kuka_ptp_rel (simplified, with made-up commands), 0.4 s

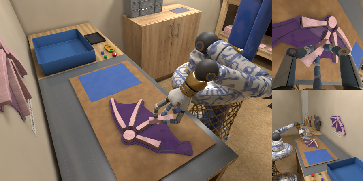R joints -109 102 -111 123 89 83 59, 408 268 82, 51 -12 -85, 24 -93 27, 31, tips 0 -20 146, 24 14 147, -20 10 148. Torso joints 467. Camera 630 689 624, -20 -73 -65, -95 30 -4

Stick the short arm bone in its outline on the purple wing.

PTP_REL {A1 0.14, A2 3.43, A3 -2.97, A4 -16.86, A5 -2.35, A6 5.44, A7 22.67}
GRIP(15.5)
